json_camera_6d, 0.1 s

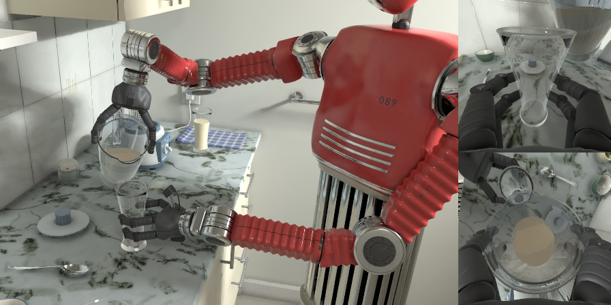R -261 -26 1089, -23 95 22, -96 -17 -24, 119, tips 18 -68 146, 18 67 145, -18 61 147, -18 -60 147. L -232 159 1064, -89 -1 45, 43 -33 84, 48, tips 18 32 146, 18 -32 146, -18 -29 146, -18 29 146. Camera 651, 5 -92 -38
{"right": {"position": [-0.261, -0.026, 1.089], "rotation": [0.188, 0.268, -0.945, -0.956, -0.171, -0.238], "gripper": 0.119, "thumb": [0.018, -0.068, 0.146], "index": [0.018, 0.067, 0.145], "middle": [-0.018, 0.061, 0.147], "ring": [-0.018, -0.060, 0.147]}, "left": {"position": [-0.232, 0.159, 1.064], "rotation": [-0.143, -0.944, -0.297, 0.427, -0.330, 0.842], "gripper": 0.048, "thumb": [0.018, 0.032, 0.146], "index": [0.018, -0.032, 0.146], "middle": [-0.018, -0.029, 0.146], "ring": [-0.018, 0.029, 0.146]}}

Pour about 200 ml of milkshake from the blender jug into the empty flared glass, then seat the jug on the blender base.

{"right": {"position": [-0.264, -0.026, 1.082], "rotation": [0.238, 0.334, -0.912, -0.938, -0.164, -0.305], "gripper": 0.104, "thumb": [0.018, -0.034, 0.150], "index": [0.018, 0.018, 0.148], "middle": [-0.018, -0.003, 0.135], "ring": [-0.018, 0.001, 0.136]}, "left": {"position": [-0.231, 0.158, 1.064], "rotation": [-0.142, -0.944, -0.297, 0.427, -0.329, 0.842], "gripper": 0.033, "thumb": [0.018, -0.002, 0.132], "index": [0.018, 0.016, 0.122], "middle": [-0.018, 0.018, 0.121], "ring": [-0.018, -0.018, 0.122]}}
